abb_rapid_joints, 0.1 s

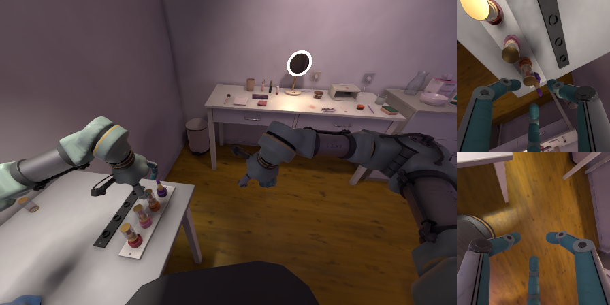R joints 84 41 -82 126 -149 108 -68, 489 -142 150, 39 7 -92, 43 -90 11, 49, tips 0 -33 146, 28 16 146, -28 17 146. L joints 78 45 -72 115 -150 119 102, 514 215 145, 28 1 -96, 22 97 7, 49, tips 0 33 147, 28 -16 146, -28 -16 146. Torso joints 321. Base. Camera 111 -11 586, 77 -10 -64, -13 -99 0
T_ROB_R: MoveAbsJ [84.3,40.6,-81.9,125.6,-148.6,108.4,-68.2], vmax, fine, tool0;
T_ROB_R: g_MoveTo 48.9;
T_ROB_R: Set_thumb [0.0,-32.8,146.1];
T_ROB_R: Set_index [27.6,16.0,146.1];
T_ROB_R: Set_middle [-28.0,16.6,146.4];
T_ROB_L: MoveAbsJ [77.8,45.0,-71.5,115.2,-149.8,118.8,102.2], vmax, fine, tool0;
T_ROB_L: g_MoveTo 49.2;
T_ROB_L: Set_thumb [0.0,32.9,146.8];
T_ROB_L: Set_index [28.1,-16.4,146.2];
T_ROB_L: Set_middle [-28.2,-16.1,146.3];
Set_torso [320.6];
Set_base [0.0,0.0,0.0];

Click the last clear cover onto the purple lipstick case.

T_ROB_R: MoveAbsJ [84.2,40.6,-81.9,125.4,-148.7,108.3,-68.2], vmax, fine, tool0;
T_ROB_R: g_MoveTo 49.3;
T_ROB_R: Set_thumb [0.0,-32.5,146.0];
T_ROB_R: Set_index [28.2,16.1,146.0];
T_ROB_R: Set_middle [-29.0,16.9,146.3];
T_ROB_L: MoveAbsJ [76.5,47.2,-71.1,121.3,-153.9,115.2,107.5], vmax, fine, tool0;
T_ROB_L: g_MoveTo 49.9;
T_ROB_L: Set_thumb [0.0,32.9,147.0];
T_ROB_L: Set_index [28.4,-16.5,145.7];
T_ROB_L: Set_middle [-28.3,-16.3,146.2];
Set_torso [321.6];
